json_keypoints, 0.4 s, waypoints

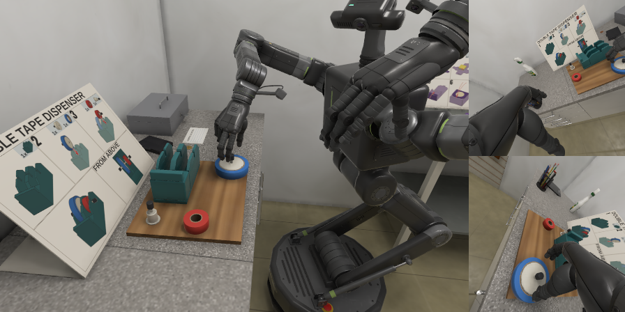R 455 63 91, 7 -8 -99, 58 82 -2, 74, tips 15 3 127, 23 91 125, 6 95 125, -10 40 66, -22 39 60. L 306 423 321, 0 0 -100, -100 0 0, 96, tips 15 12 123, 21 -106 124, 4 -106 125, -13 -107 122, -28 -104 102. Base. Camera 551 761 513, -12 -84 -53, -99 14 1
{"right": {"points": [446.8, 72.1, 210.5, 427.9, 24.6, 92.2, 482.4, 101.5, 90.1], "thumb": [14.7, 3.5, 126.9], "index": [23.5, 90.7, 125.4], "middle": [6.4, 94.8, 125.1], "ring": [-9.9, 40.2, 66.2], "little": [-21.7, 38.6, 59.8]}, "left": {"points": [306.3, 422.9, 441.1, 248.4, 422.7, 321.0, 364.4, 422.7, 321.1], "thumb": [15.0, 12.0, 123.1], "index": [21.1, -105.7, 124.2], "middle": [4.0, -106.2, 125.3], "ring": [-12.6, -106.9, 121.5], "little": [-28.1, -104.4, 102.2]}, "base": [0.0, 0.0, 0.000]}

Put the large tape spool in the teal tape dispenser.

{"right": {"points": [459.4, 58.5, 195.7, 436.0, 32.4, 75.8, 482.6, 83.2, 75.5], "thumb": [14.8, 12.1, 124.6], "index": [23.5, 71.4, 125.3], "middle": [6.4, 74.7, 125.5], "ring": [-9.9, 40.0, 66.7], "little": [-21.7, 38.7, 60.4]}, "left": {"points": [306.4, 422.4, 441.1, 248.4, 422.3, 321.0, 364.4, 422.4, 321.1]}, "base": [-0.1, 0.0, 0.000]}
